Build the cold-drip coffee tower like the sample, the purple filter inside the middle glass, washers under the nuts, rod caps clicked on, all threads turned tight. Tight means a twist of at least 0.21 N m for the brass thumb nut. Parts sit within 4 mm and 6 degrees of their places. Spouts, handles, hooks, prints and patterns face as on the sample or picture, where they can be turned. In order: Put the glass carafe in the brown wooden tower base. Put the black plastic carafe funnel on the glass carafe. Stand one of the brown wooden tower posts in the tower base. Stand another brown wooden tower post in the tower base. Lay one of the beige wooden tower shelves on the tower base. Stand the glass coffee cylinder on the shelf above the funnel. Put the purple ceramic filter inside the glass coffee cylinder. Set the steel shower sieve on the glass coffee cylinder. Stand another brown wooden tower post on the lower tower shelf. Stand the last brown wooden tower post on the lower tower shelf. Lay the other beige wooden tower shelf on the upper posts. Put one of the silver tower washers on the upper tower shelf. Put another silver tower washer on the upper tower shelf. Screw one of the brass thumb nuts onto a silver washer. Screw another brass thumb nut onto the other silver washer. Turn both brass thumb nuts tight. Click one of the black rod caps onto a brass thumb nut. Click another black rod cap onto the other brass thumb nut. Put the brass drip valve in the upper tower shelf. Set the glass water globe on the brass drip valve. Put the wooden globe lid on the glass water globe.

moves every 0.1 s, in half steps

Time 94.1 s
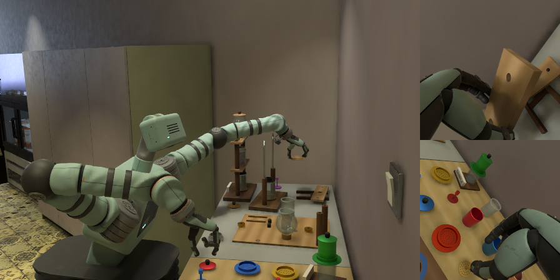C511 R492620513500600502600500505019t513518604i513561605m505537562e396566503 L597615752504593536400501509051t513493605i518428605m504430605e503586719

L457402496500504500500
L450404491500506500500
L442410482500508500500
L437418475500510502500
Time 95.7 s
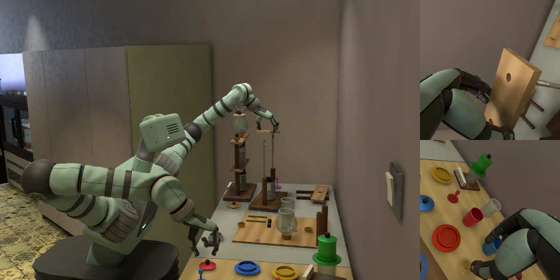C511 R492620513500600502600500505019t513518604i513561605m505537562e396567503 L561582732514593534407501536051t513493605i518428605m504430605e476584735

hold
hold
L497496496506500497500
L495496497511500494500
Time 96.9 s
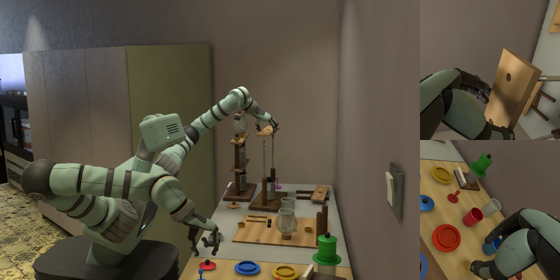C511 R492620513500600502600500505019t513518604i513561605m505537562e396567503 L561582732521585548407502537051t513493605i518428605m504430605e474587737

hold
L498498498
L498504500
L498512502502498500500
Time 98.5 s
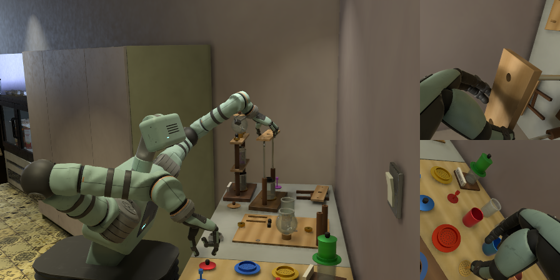C511 R492620513500600502600500505019t513518604i513561605m505537562e396567503 L561587732520585549407502536051t513493605i518428605m504430605e472589738

L496502499
L498504500
L498504500
L498502498
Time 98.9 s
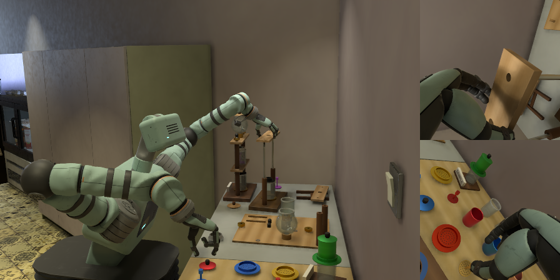C511 R492620513500600502600500505019t513518604i513561605m505537562e396567503 L561589732520585549407502536051t513493605i518428605m504430605e472589738

hold
hold
hold
L496508499
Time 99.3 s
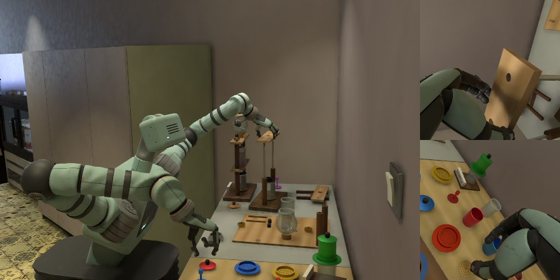C511 R492620513500600502600500505019t513518604i513561605m505537562e396567503 L561589732520585549407502536051t513493605i518428605m504430605e472589738

L496522501
L498534500
L498542500m500505500
L498556498
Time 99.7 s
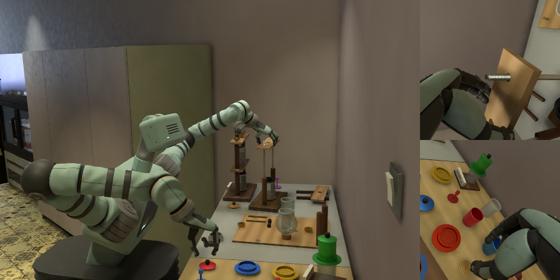C511 R492620513500600502600500505019t513518604i513561605m505537562e396567503 L561599732520585549407502536051t513492605i518428605m504430605e469592740

L498566498
L496574501498500500500
L496578501
L498586498m500507498
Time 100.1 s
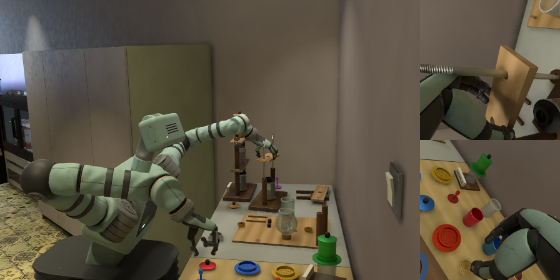C511 R492620513500600502600500505019t513518604i513561605m505537562e396566503 L561615733520587546407503536051t514492605i518427605m504430606e464596741

L500582498
L499566496
L497548494
L497532494
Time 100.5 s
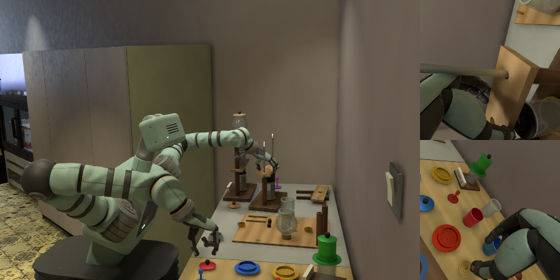C511 R492620513500600502600500505019t513518604i513561605m505537562e396567503 L561628733520587545407502536051t515492605i518427605m503430605e461597742

L497520496
L497508496t499474495
hold
hold
hold
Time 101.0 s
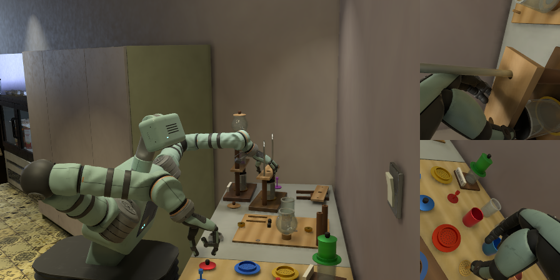C511 R492620513500600502600500505019t513518604i513561605m505537562e396566503 L561630732520587546407502536051t514492605i518427605m503430605e461597742

Lt499481497i499515499m501506499
L500498498t499493500i500505500m500502500
L500496500t500501500i500499500m500499500
L500494502t500501500i500499500m500498500
L504488511t500501500i500498500m500497500e508502499
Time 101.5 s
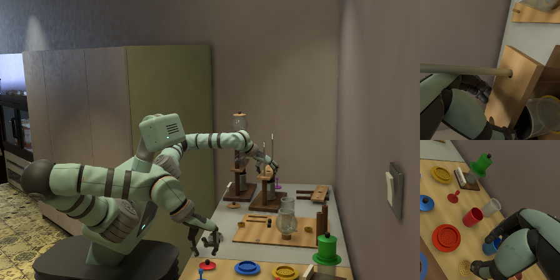C511 R492620513500600502600500505019t513518604i513561605m505537562e396567503 L561630733520586547407502537055t515494605i518425605m503429605e461597742

L508482521t500502500i500498500m500497500e508502499
L509476529t499506500i500495500m500494500e512496498
L512472532500500500500t499509500i499492500m500491500e512494498
L515460526496500501500t499507500i499495500
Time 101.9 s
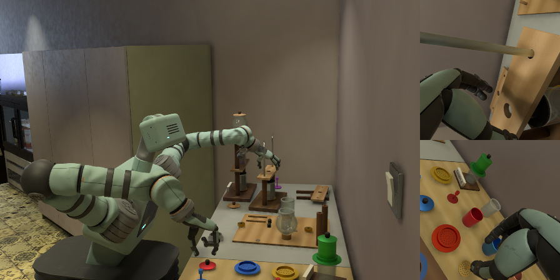C511 R492620513500600502600500505019t513518604i513561605m505537562e396567503 L564625739520586547407502536069t514501605i518418605m503421605e462597742

L519448517492500503500t499504500
L525432504489502504500t499501500i500501500
L526424487487502504500
L525426471487500506500
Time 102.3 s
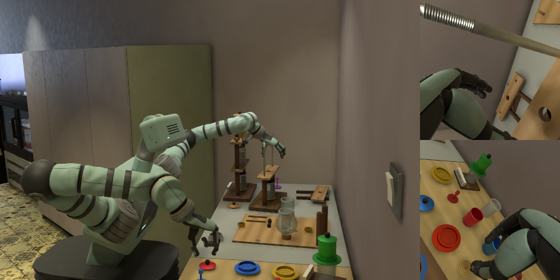C511 R492620513500600502600500505019t513518604i513561605m505537562e396567503 L569611738517591538407502537072t513503605i518419605m503419605e470592739

L523434457489500506500
L520444442489500504500
L518456430487500504500
L514472420487500506500
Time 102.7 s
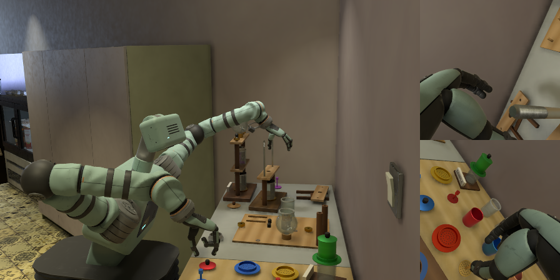C511 R492620513500600502600500505019t513518604i513561605m505537562e396567503 L574601725513595529407501537072t513503605i518419605m503419605e480585734

L510488411487500506500
L505506406485500507500e523478480
L501520404485500507500
L498534409485500505500
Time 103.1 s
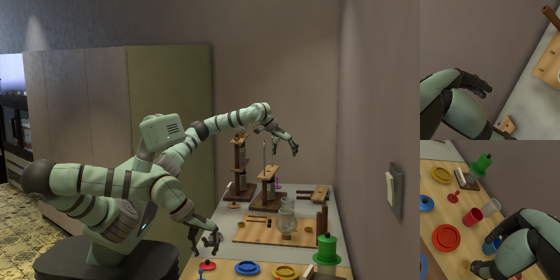C511 R492620513500600502600500505019t513518604i513561605m505537562e396566503 L576603704508598519407500537072t513503605i518419605m503418605e485581730

L497548415485498505500
L496558421485498507500
L494568430485498507500
L494576442487498504500
